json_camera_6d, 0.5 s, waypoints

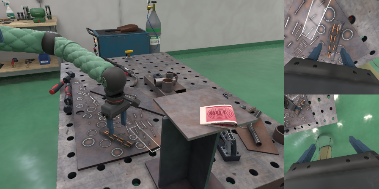R -227 -73 275, 0 88 48, 34 45 -83, 110. L -98 129 776, 0 88 48, -60 39 -70, 60. Camera 564, 0 -88 -48
{"right": {"position": [-0.227, -0.073, 0.275], "rotation": [0.942, -0.158, 0.296, 0.335, 0.450, -0.828], "gripper": 0.110}, "left": {"position": [-0.098, 0.129, 0.776], "rotation": [0.802, 0.287, -0.524, -0.597, 0.386, -0.703], "gripper": 0.060}}

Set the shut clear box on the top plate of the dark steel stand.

{"right": {"position": [-0.226, -0.072, 0.275], "rotation": [0.942, -0.159, 0.295, 0.335, 0.450, -0.828], "gripper": 0.110}, "left": {"position": [0.008, 0.138, 0.797], "rotation": [0.555, 0.400, -0.729, -0.832, 0.266, -0.487], "gripper": 0.060}}
